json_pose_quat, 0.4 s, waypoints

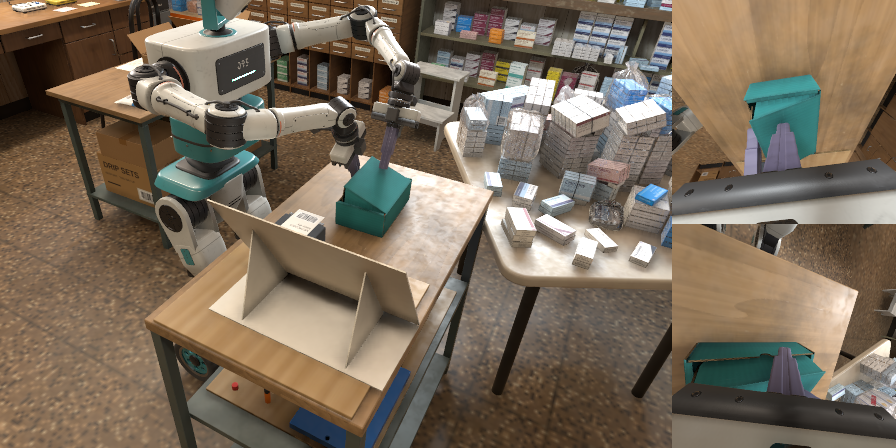R 475 74 86, -2 43 -90, -7 90 43, 0. L 542 115 122, 3 -44 -90, 100 8 0, 0. Base. Camera 1050 -1058 811, -40 71 -58, 86 51 3
{"right": {"position": [0.475, 0.074, 0.086], "rotation": [0.001, 0.034, -0.974, -0.223], "gripper": 0.000}, "left": {"position": [0.542, 0.115, 0.122], "rotation": [0.164, 0.662, 0.715, -0.154], "gripper": 0.000}, "base": [0.000, 0.000, 0.000]}

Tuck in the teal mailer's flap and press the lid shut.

{"right": {"position": [0.462, 0.066, 0.096], "rotation": [0.002, 0.027, -0.976, -0.216]}, "left": {"position": [0.540, 0.114, 0.112], "rotation": [0.157, 0.667, 0.713, -0.145]}}
